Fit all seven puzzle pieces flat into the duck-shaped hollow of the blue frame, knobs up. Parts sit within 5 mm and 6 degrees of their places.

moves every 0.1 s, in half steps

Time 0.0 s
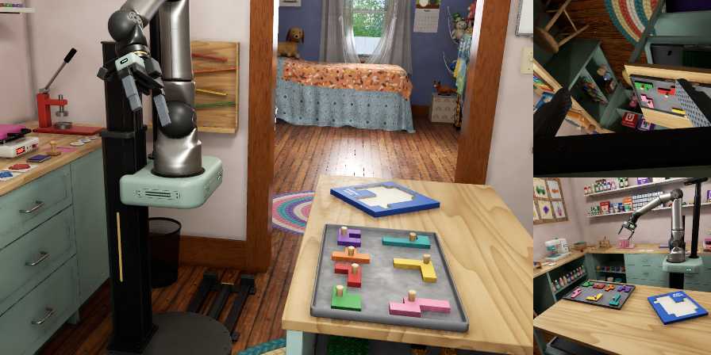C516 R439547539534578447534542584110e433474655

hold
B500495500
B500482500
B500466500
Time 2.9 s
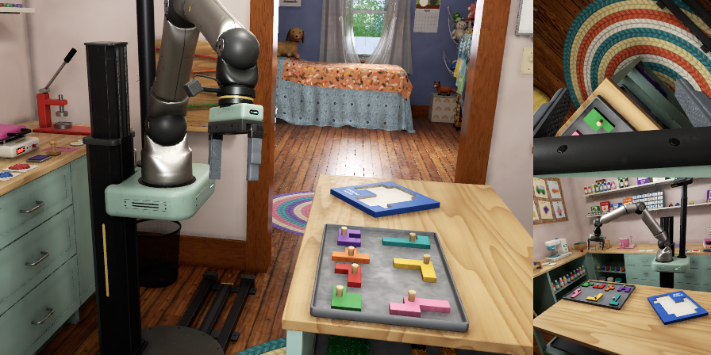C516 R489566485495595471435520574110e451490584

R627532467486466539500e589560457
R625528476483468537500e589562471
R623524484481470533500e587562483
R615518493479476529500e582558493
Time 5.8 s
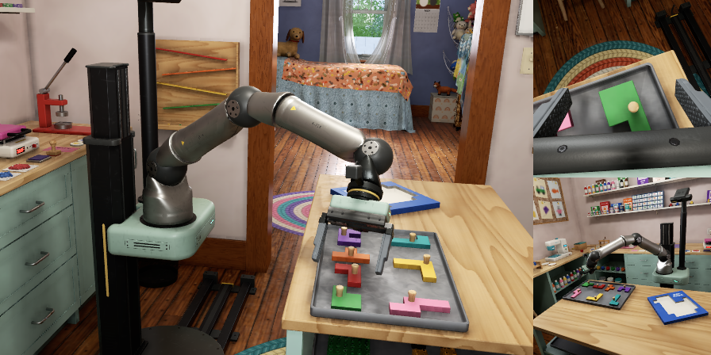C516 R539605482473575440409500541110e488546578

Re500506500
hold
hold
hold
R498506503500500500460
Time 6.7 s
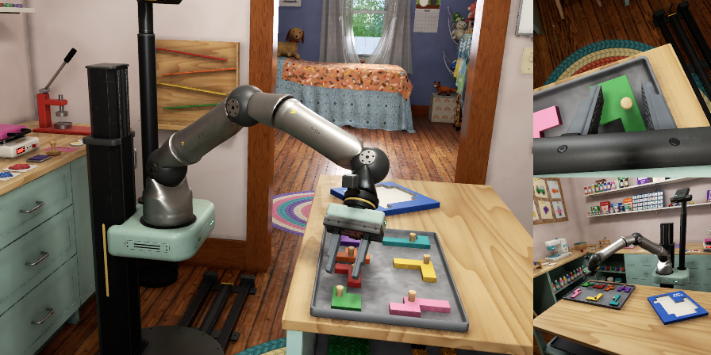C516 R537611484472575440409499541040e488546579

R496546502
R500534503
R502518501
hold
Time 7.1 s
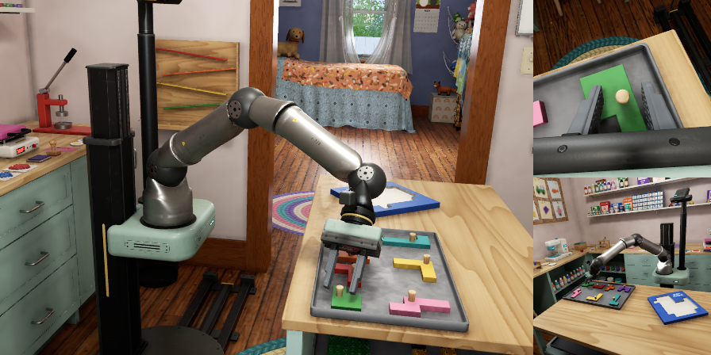C516 R536618484473575440409500541040e489547579

R498502499
R498500499500500500460
hold
hold
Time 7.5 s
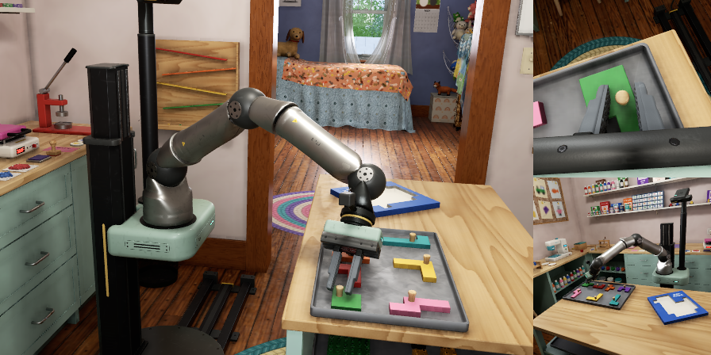C516 R536618484473575440409500541014e489547578

hold
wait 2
R502494501
R502486501
R500466503
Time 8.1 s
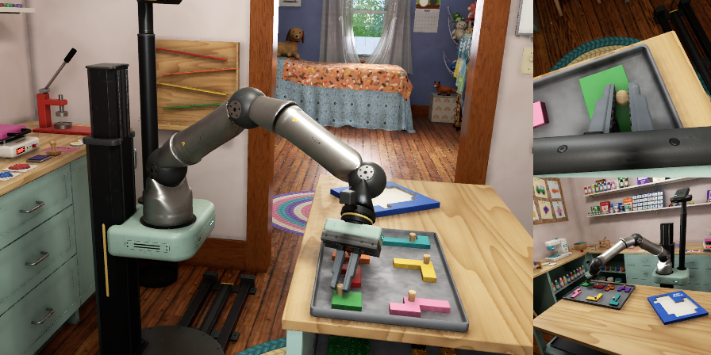C516 R536617484473575440409500541013e489547579

R501452506500498500500
R510450517500490500500
R518462533500480500500
R528478556500472500500e475448534
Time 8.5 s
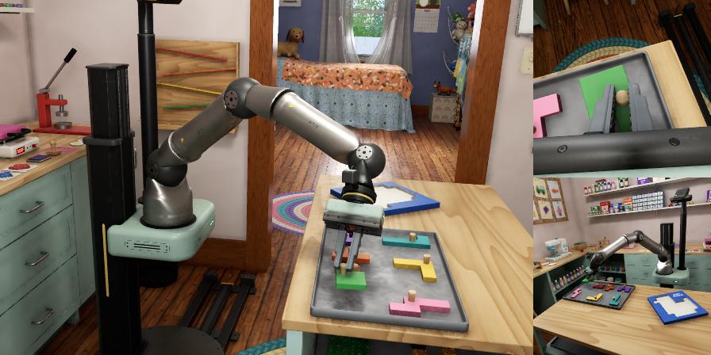C516 R538607488478575438406500533013e486540583

R537492575500466500500
R544498585500464500500
R547500592502462501500
R545500593502462501500
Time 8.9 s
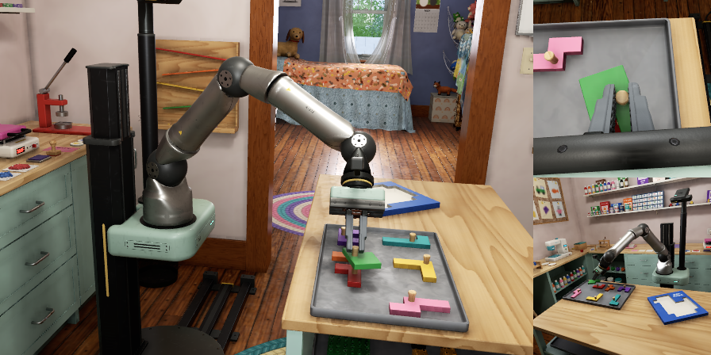C516 R548606506495575434400499507013e481529593

R544500595500462500500
R546500596501462498500
R546500596501462498500e477472531
R544500595500462500500
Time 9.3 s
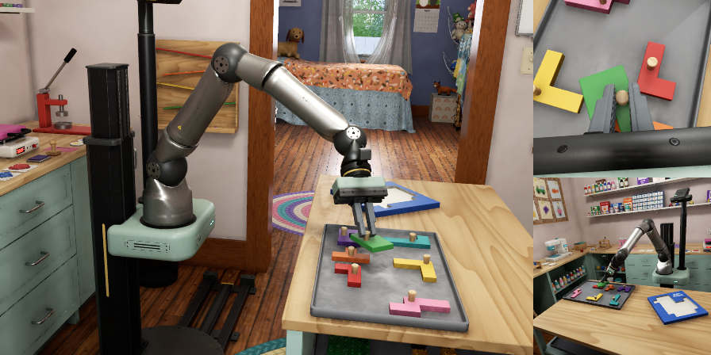C516 R558606528515575436403500477013e476522602

R546500596500462500500
R547500597502462501500
R546500596502462501500
R545500598500462500500
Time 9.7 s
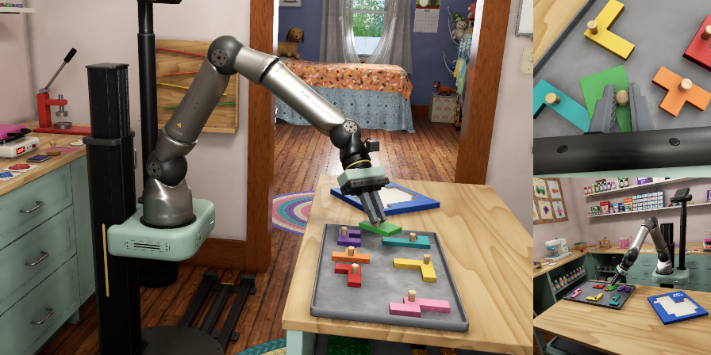C516 R568606549533575443413499450013e474518608

R545500598500462500500
R545500598500462500500
R543500597501462498500e495496506
R543500599501462498500
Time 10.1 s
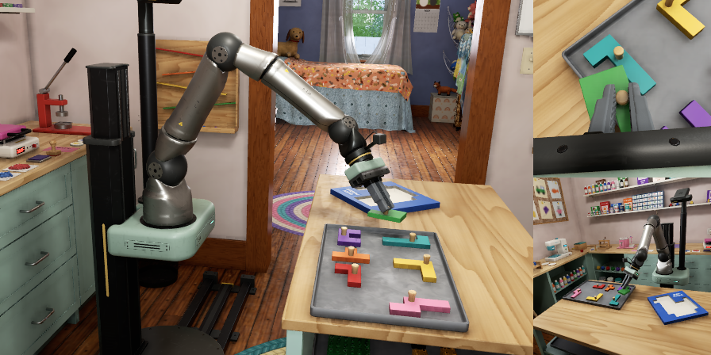C516 R578606571548575454432499427013e472517612

R542502598500462500500
R544500602500462500500
R543500599500462500500
R543500599500460500500
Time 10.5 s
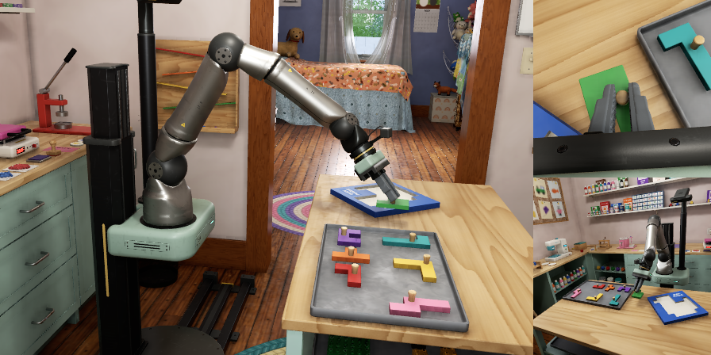C516 R587606593559575470456499410013e474517614

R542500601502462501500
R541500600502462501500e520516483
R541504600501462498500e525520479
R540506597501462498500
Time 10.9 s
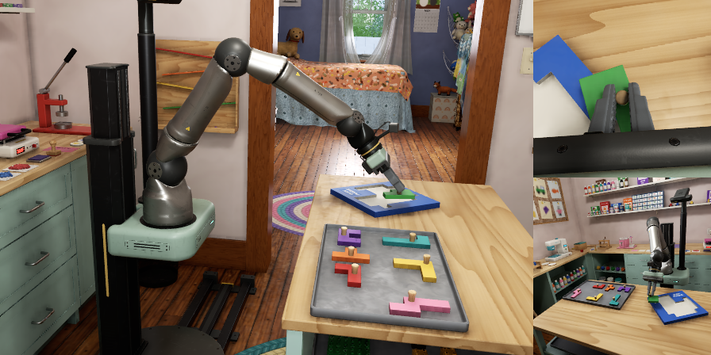C516 R596607616565575489484499401013e479520611

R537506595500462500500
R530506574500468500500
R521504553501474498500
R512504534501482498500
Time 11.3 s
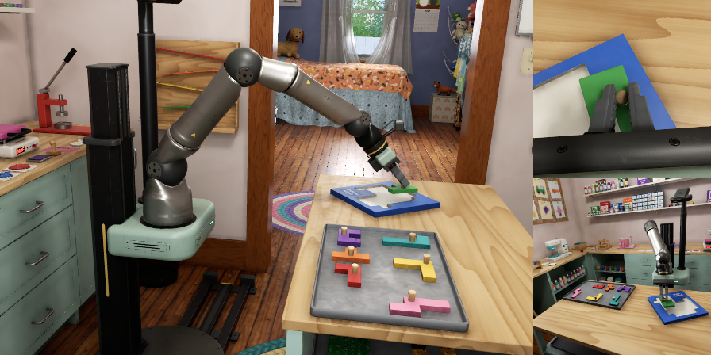C516 R603608632566575505508499400013e485526606

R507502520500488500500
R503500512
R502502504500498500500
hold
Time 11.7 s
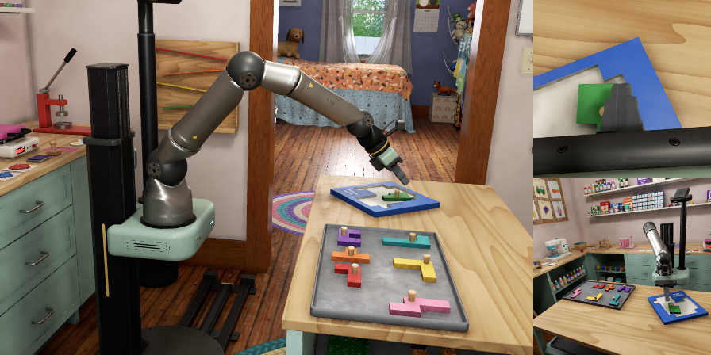C516 R604608635565575508514499401000e486528605

hold
R500500500500500500521
hold
hold
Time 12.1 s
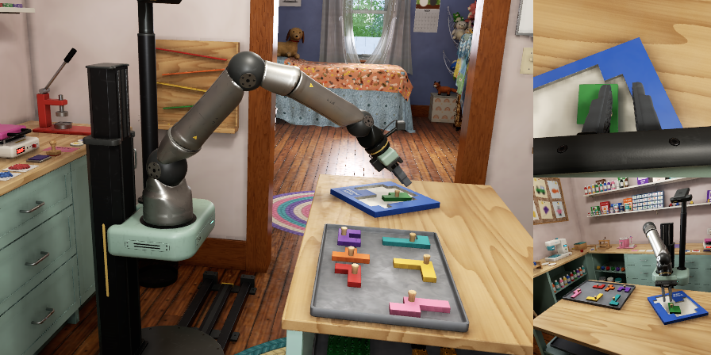C516 R604608636565575509514499401021e487528605

hold
hold
R499500502500502500500
R499502502500504500500
R495504506500510500500
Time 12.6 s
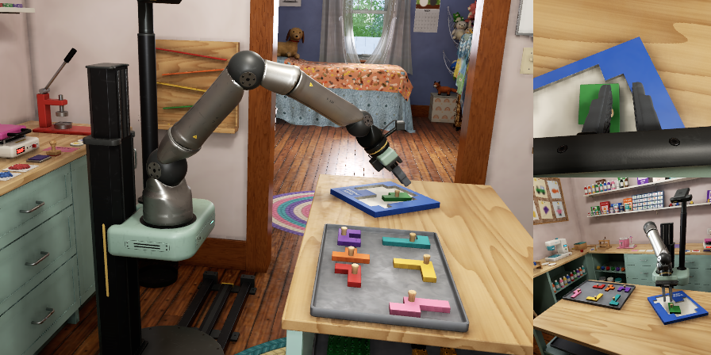C516 R604609636566575507511499401021e487527606

R490506513500518503519
R489506519500520503500
R490506513502520501500
R493504510500518500500
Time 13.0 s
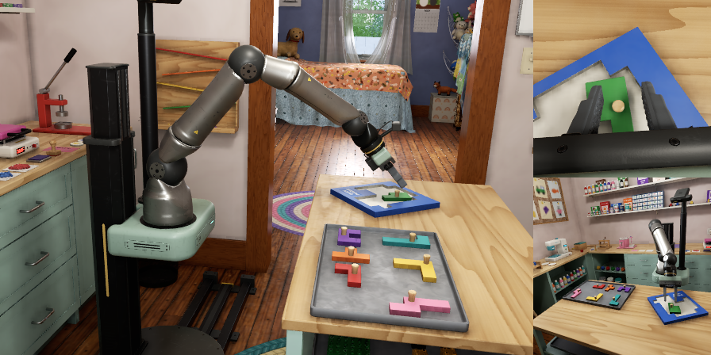C516 R602610639565576498497500400040e486524616

R494504508500512500500
R496504505500506500500
hold
R499500502
